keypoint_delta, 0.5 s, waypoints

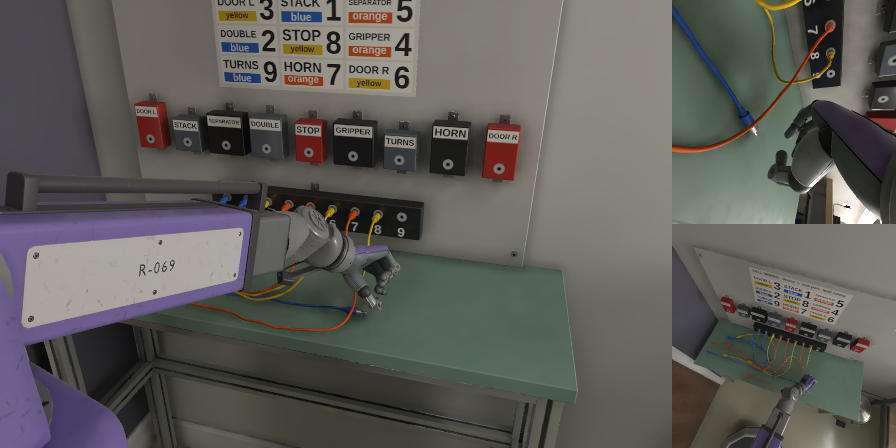R 81 532 813, 57 80 -19, 31 0 95, 7, tips 17 29 104, 18 66 105, 7 36 87, -9 31 78, -18 32 70. Base. Camera 1367, 0 42 91, 100 1 0

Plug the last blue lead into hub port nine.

R492523498500500498502500506t500500500i500500500m500499499r500500500l500500500 B500500500
